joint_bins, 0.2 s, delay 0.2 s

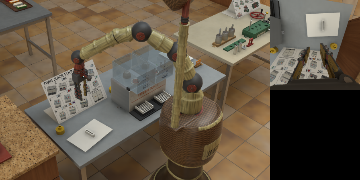R joints -42 27 23 73 0 57 31, 532 448 242, -1 0 -100, -18 98 0, 40. Torso joints 192. Base. Camera -985 1368 1616, 59 -53 -61, -66 -75 1

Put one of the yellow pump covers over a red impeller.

121 156 119 101 127 135 122 77 128 128 128 128
